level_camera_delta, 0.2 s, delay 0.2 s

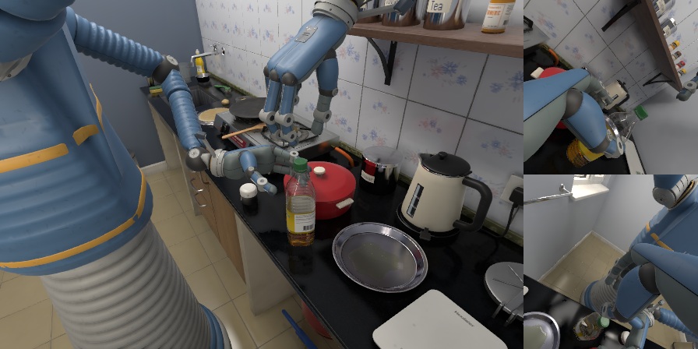R 71 279 588, 0 100 0, -87 0 -50, 50, tips 26 37 198, 42 113 199, 11 112 199, -18 65 107. L 40 480 694, 61 12 -78, -79 0 -62, 105, tips 26 -9 198, 37 -141 200, 7 -141 200, -22 -141 194. Camera 672, -4 55 83, 100 7 0

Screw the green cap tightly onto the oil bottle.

R500500500500500500501t500500500i500500500m500500500r500500500 L484489519499501499501t500500500i500500500m500500500r500500500
